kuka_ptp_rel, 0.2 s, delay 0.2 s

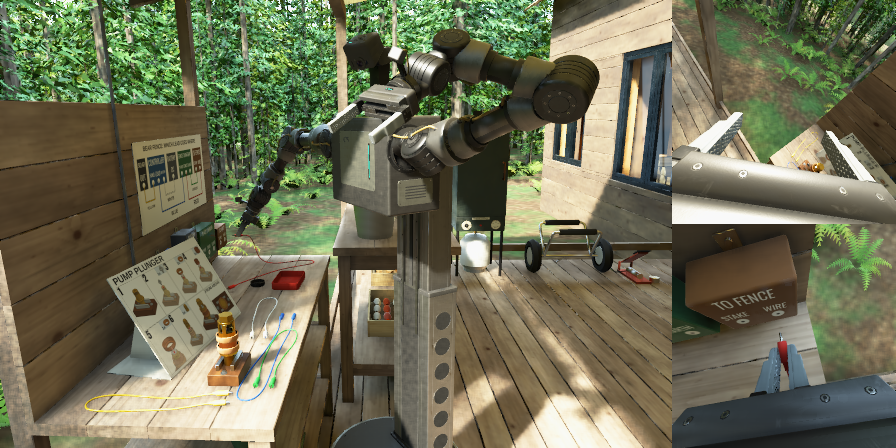R joints -3 94 -65 69 6 8 -60, 293 -853 946, 47 -27 -84, -50 -86 0, 11. L joints 38 111 14 144 -75 1 -16, 390 471 1438, 86 11 -50, 21 -97 15, 110. Torso joints 885. Base. Camera 818 1271 1471, -42 -88 -23, -90 44 -3

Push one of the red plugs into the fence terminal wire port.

R: PTP_REL {A1 2.19, A2 -2.80, A3 2.65, A4 -3.78, A5 -4.49, A6 1.15, A7 -2.92}
R: GRIP(0.2)
L: PTP_REL {A1 0.11, A2 -0.07, A3 -0.06, A4 -0.01, A5 -0.07, A6 0.02, A7 -0.05}
